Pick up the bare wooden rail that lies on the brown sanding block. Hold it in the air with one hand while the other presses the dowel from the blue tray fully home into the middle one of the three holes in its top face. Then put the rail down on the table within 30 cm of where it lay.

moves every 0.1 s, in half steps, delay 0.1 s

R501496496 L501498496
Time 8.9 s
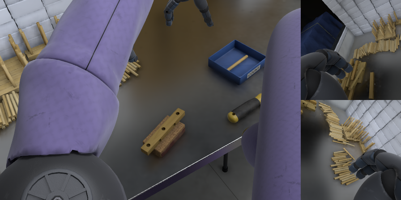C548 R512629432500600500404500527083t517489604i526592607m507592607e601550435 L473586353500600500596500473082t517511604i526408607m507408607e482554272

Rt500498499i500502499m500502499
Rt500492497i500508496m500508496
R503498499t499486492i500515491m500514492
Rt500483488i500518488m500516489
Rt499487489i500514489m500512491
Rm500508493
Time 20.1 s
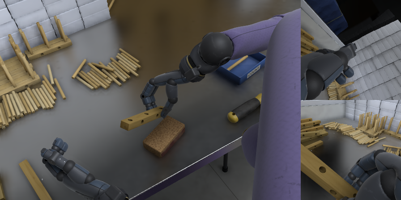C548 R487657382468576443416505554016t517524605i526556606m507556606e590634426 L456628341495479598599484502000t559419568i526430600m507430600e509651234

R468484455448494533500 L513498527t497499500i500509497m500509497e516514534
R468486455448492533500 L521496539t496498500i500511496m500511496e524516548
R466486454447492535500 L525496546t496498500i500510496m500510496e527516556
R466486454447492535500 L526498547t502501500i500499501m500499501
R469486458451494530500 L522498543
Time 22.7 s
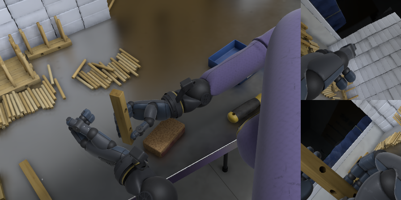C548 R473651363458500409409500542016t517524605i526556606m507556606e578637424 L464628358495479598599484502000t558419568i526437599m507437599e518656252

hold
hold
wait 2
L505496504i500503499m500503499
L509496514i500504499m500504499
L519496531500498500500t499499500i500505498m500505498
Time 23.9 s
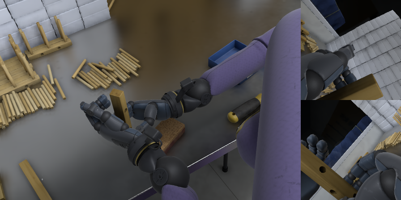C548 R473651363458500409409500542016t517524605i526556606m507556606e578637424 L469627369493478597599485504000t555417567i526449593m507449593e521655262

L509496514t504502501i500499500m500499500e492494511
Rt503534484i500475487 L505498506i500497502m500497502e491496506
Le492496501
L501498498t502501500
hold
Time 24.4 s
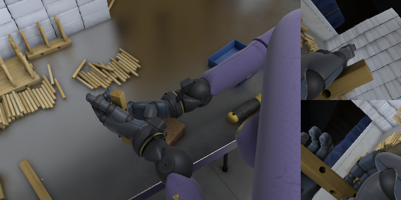C548 R473650363458500409409500542016t516524605i526556606m507556606e578637424 L471627372493478597599484504000t558418568i526450592m507450592e519654264

Li500512491m500512491
hold
Li500512490m500512490
L502496497i500511488m500511488
Li500508492m500508492
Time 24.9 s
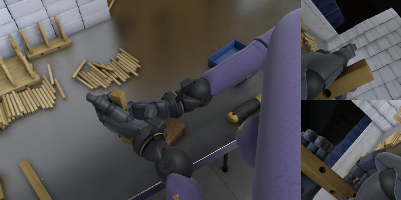C548 R473651363458500409409500542016t516524605i526556606m507556606e578637424 L471627372493478597599484504000t559419568i526461584m507461584e519654264

Li500500499m500500499
Lt498499500i500501498m500501498
Li500501496m500501496
Li500502494m500502494
Lt498499500i500503492m500503492
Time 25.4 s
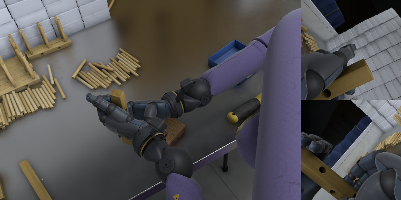C548 R473651363458500409409500542016t516524605i526556606m507556606e578637424 L471627372493478597599484504000t557418568i526468575m507468575e519654264

Li500502492m500502492
Li500502491m500502491
Li500502491m500502491
Lt502501500i500501491m500501491
Li500501491m500501491
Lt502502500i500501491m500501491
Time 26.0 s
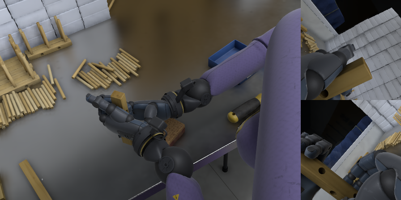C548 R473651363458500409409500542016t516524605i526556606m507556606e578637424 L471627372493478597599484503000t557417567i526471567m507471567e519654264

Li500501491m500501491
Rt504526490i500481491m500489496 Li500501491m500501491
Rt501509498i500493498m500496499 Li500501491m500501491
Rt500499500i500501500m500501500 Li500500491m500500491
Rt500497500i500503500m500503500 Li500500491m500500491
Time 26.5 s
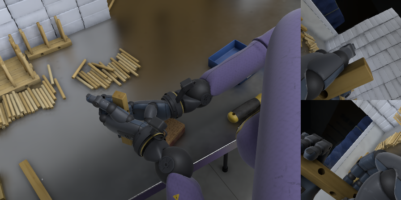C548 R473650363458500409409499542018t516523606i526557606m507557606e578637424 L471627373493477597599484503000t557418567i526473565m507473565e520654264

Rt500496500i500505500m500505500 Li500500491m500500491
Rt501490500i500509500m500511500
Ri500507500m500508500 L502498497500500500500i500500491m500500491
Rt501495500m500505500
Rm500501500 L501496498i500500491m500500491
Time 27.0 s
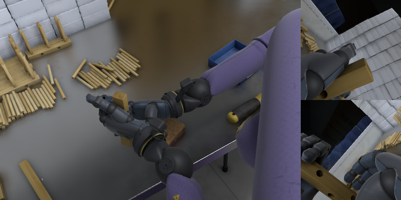C548 R473651363458500409409500542037t516513606i526566607m507566607e578637424 L471627372493478597599484504000t558418567i526474564m507474564e520654264

Rt500501500
R503496500 Lm500500491
R509496511 Li500500491
R519498531t500505500i500495500m500495500
R537498561505502496500t500505500
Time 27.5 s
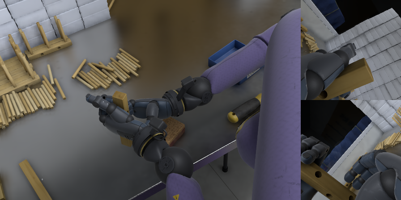C548 R475651367458500409409500542036t517514606i526566607m507566607e579634427 L471627372493478597599484504000t558419567i526474564m507474564e520654264

R554500586514504491500t500505500i500495500m500495500 Lm500500491
R572504596526506481500m500499500
R579508592536510474500t501512498i500492498m500496499 Li500500490
R572508574536508474500t500503499i500497499m500498499e565412529
R560506560531506478500t500499500i500500501m500500501e537408527 Lm500500490
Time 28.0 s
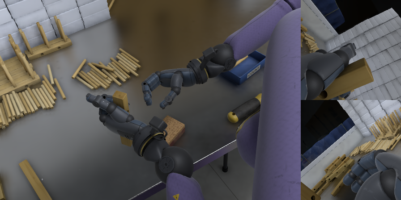C548 R492654390455529416413505549018t517524605i526558606m507558606e596611439 L471627372493478597599484504000t558419567i526475563m507475563e520654264

R554504559527506480500i500502501m500502501
R564506566532508476500
R573508577537510472500
R580512584541510470500
R582512588542510469500
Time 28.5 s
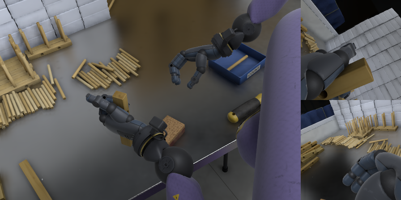C548 R508657408458559431418508556024t517520605i526560607m507560607e596583443 L471627372493478597599484504000t559419567i526475563m507475563e519654264

R582512591542510469500
R582512591542510469500
R582512591542512469500
R581512590542512469500
R582514588542510469500e425460481
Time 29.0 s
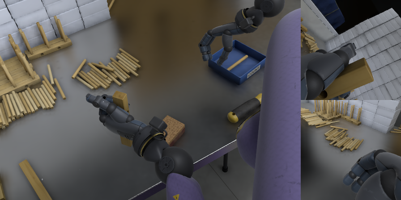C548 R530662434475590464426507567025t517520605i526560607m507560607e584554439 L471627372493478597599484504000t559419567i526475563m507475563e520654264

R580516587542510469500
R574522583541510470500
R565530571536508474500
R543538546522506484500
R520544517
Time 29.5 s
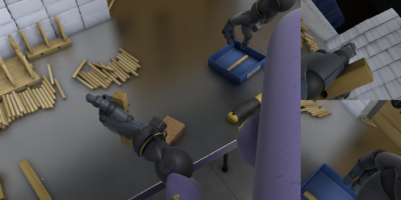C548 R550670457499600499434500575025t517520605i526560607m507560607e567554437 L471627372493478597599484504000t559419567i526475563m507475563e520654264

R506536502503500500500
R501522498
R500508497
hold
hold
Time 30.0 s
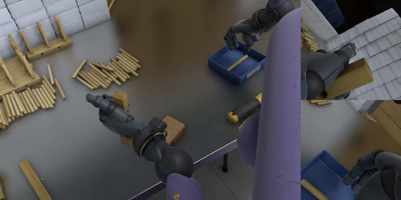C548 R551676458500600500434499575025t517520605i526560607m507560607e568560440 L471627372493478597599484504000t559419567i526475563m507475563e520654264

R498498489500502500500
R494500481t500501500i500499500m500499500
R494512481500502500500
R497526488500502500500
R500532493t500501500
R501530496
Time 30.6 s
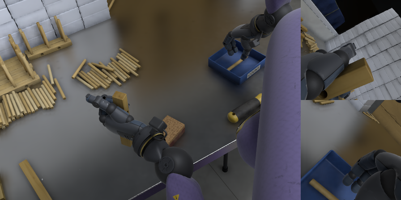C548 R550681455500600500435500576023t517521605i526559607m507559607e567565441 L471627372493478597599484504000t559419567i526475563m507475563e520654264

R501520498
R501512498
hold
hold
hold
